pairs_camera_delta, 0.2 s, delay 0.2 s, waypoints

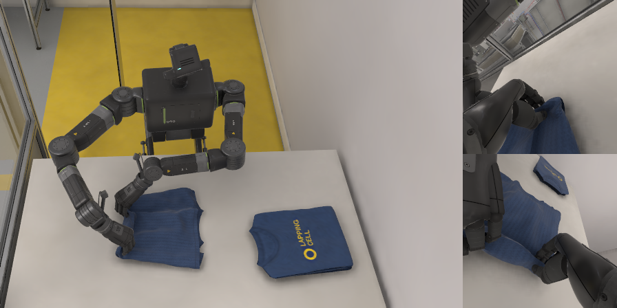R -394 329 1824, -13 63 76, 98 17 2, 6, tips 17 35 124, 22 56 126, 4 56 126, -13 56 123, -30 59 111. L -411 208 1926, -15 68 72, 84 -30 45, 5, tips 15 -36 124, 22 -55 126, 2 -56 126, -13 -55 122, -29 -59 110. Base. Camera 2465, 8 -65 -76

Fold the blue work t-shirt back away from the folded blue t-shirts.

R: position x=+0 y=-1 z=+0 grip=+36 thumb thumb_x=-2 thumb_y=-17 thumb_z=+1 index index_x=-1 index_y=+19 index_z=-1 middle middle_x=+0 middle_y=+19 middle_z=-1 ring ring_x=+1 ring_y=+19 ring_z=-1 little little_x=+3 little_y=+18 little_z=-2 | L: position x=+0 y=+0 z=+0 grip=+37 thumb thumb_x=+0 thumb_y=+17 thumb_z=+0 index index_x=-1 index_y=-20 index_z=-1 middle middle_x=+2 middle_y=-19 middle_z=-1 ring ring_x=+0 ring_y=-20 ring_z=+0 little little_x=+1 little_y=-18 little_z=-1 | base forward=+0 left=+0 turn_left=+0.0
